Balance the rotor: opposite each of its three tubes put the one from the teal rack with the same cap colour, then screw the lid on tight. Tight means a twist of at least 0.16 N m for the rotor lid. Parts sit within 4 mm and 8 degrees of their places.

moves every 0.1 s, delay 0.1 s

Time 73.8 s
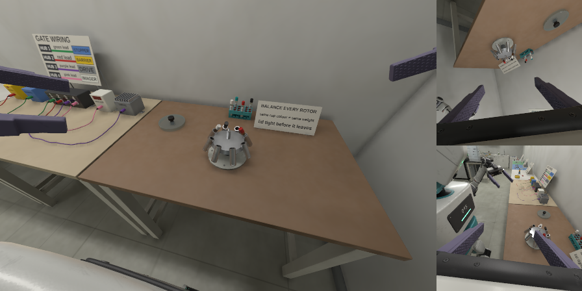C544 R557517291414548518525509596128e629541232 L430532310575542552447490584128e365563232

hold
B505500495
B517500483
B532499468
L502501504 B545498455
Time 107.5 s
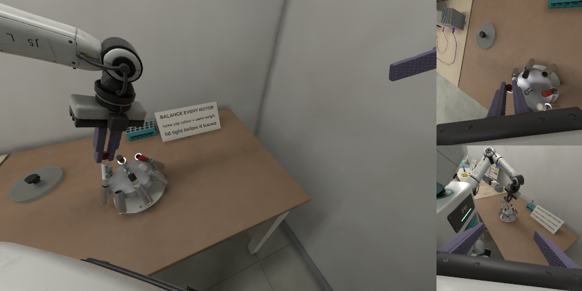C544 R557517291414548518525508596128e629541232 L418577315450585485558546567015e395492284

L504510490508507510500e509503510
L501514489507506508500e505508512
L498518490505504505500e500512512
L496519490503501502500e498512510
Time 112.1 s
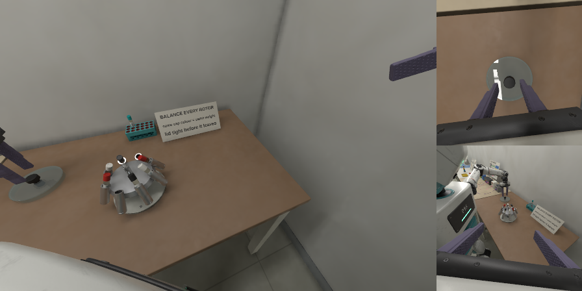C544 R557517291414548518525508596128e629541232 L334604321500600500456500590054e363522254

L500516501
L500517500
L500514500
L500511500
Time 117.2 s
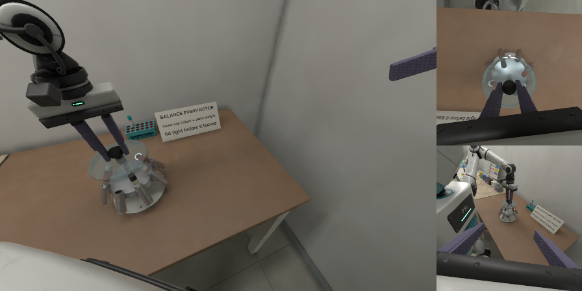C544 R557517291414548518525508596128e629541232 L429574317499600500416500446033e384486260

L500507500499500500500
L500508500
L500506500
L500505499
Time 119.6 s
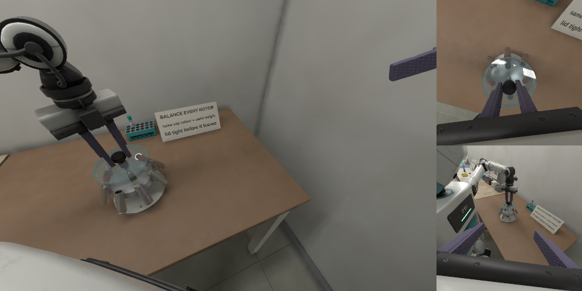C544 R557517291414548518525508596128e629541232 L428579317500600501573499568033e371511267

L500501500499553501500
L500501500499550501511
L500501500499533501500
L500501500500513501500
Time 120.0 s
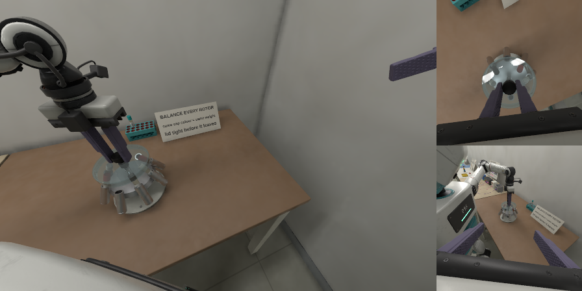C544 R557517291414548518525508596128e629541232 L429579317501600501600499498033e370514268

L500501500500503501500
hold
hold
hold
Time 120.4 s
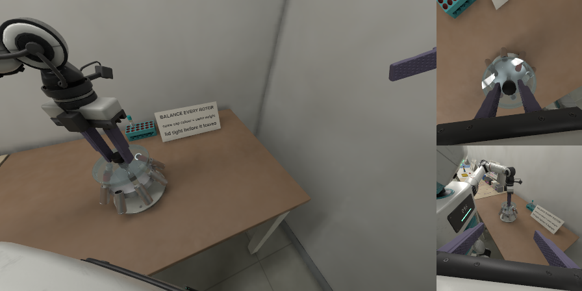C544 R557517291414548518525508596128e629541232 L429579317500600500600500492044e370513268

L500500499500500500500
hold
hold
hold
L500500500500477500500e500500500
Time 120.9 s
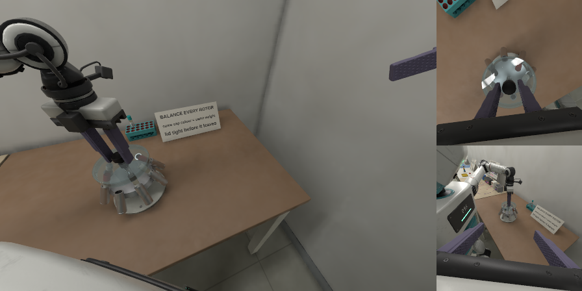C544 R557517291414548518525508596128e629541232 L429579316500600500600500492044e370513268

L500500500500454500500
L500500500500447500500
L500500500500447500500
L500500500500447500500
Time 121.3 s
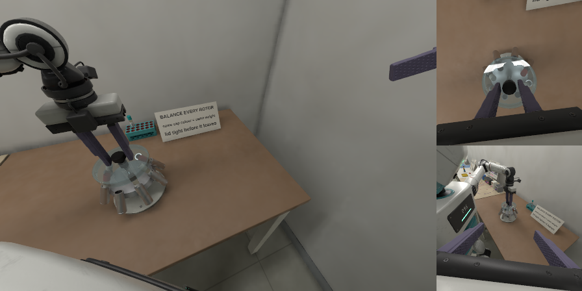C544 R557517291414548518525508596128e629541232 L429579316500600500589500546044e371512268

L500500501500447500500e502494499
L500500501501446500500
L500500500501446500500
L500499500500447500500
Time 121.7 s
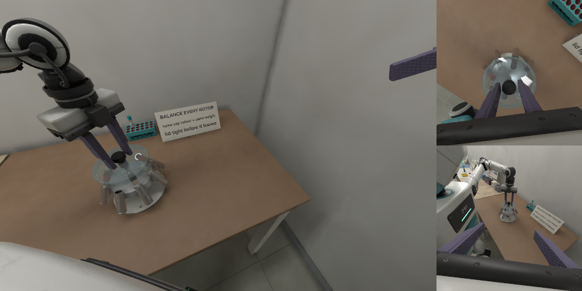C544 R557517291414548518525508596128e629541232 L429579317499600500526500596044e372508267

L500500500500447499500
L500500500500447500500
L500500500500447500500
L500500500501447500500
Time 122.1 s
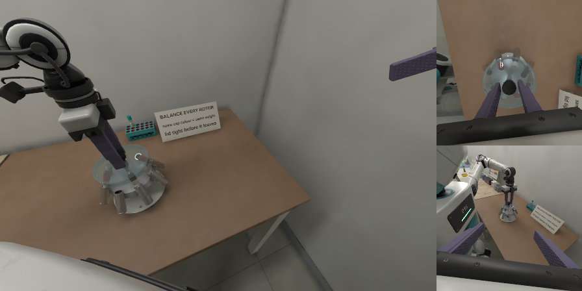C544 R557517291414548518525508596128e629541232 L429579316499600500447500585044e374502266

L500500500501447500500
L500500500500446500500
L501499500500446500500
L500499500500447500500
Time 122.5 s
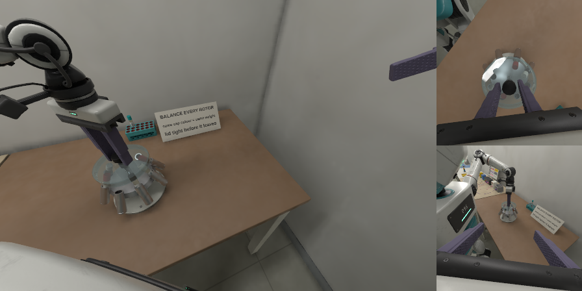C544 R557517291414548518525508596128e629541232 L428579316499600500402500518044e378495264

L500500500500447500500e512484495
L500500500501447500500
L500500500501447500500e508490497
L500500500500447500500e502497500
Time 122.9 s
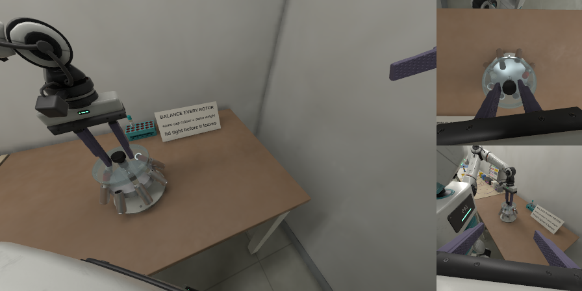C544 R557517291414548518525508596128e629541232 L429579316500600500420500440044e384487261

L500501500500447500500e501499501
L500500500500447500500e501499500
L500499500500447500500e500501500
L500500500500446500500e505495498
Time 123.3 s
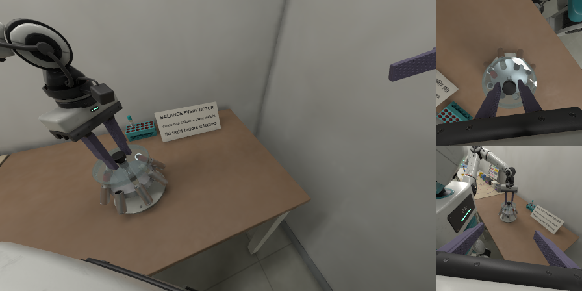C544 R557517291414548518525508596128e629541232 L429579316500600500489500401044e385486261

L500500500500450500482
L500500500500468500500
L500500500500487500500
L500500500500496500500
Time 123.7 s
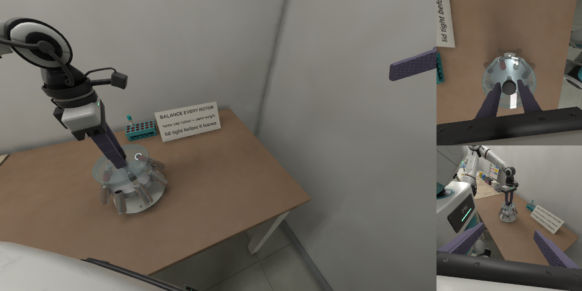C544 R557517291414548518525508596128e629541232 L428579316500600500555500416033e389482260

hold
hold
L500500500500500500504
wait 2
L500500500500523500500
L500500500500546500500
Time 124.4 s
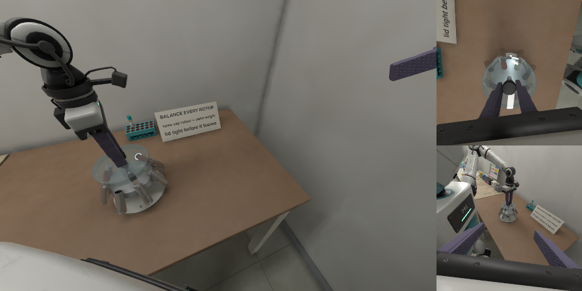C544 R557517291414548518525508596128e629541232 L429579316500600500558500419033e389481260

L500500500500553500500
L500500500499553500500
L500500500499553500500
L500500500499553500500
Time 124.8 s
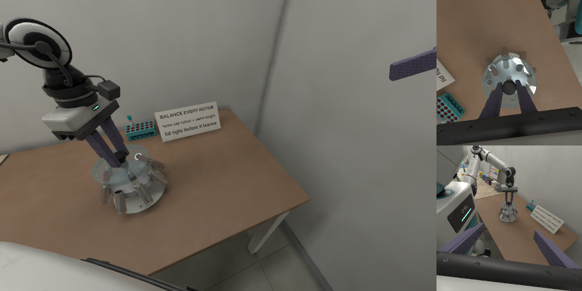C544 R557517291414548518525508596128e629541232 L429579316500600500485500401033e382490262

L500500500499553500500e486522507
L500500500499553500500
L500500500499553500500
L500500500500553500500
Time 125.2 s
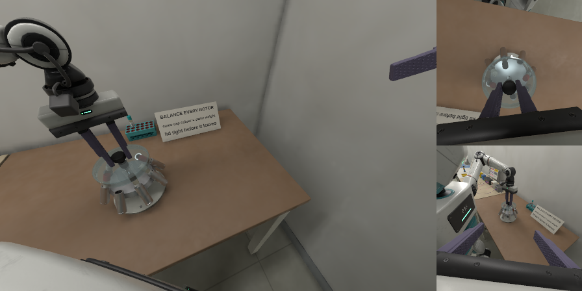C544 R557517291414548518525508596128e629541232 L429579316499600500417499444033e376499265

L500500500500553500500
L500500500500553500500
L500500500500553500500
L500500500499553500500
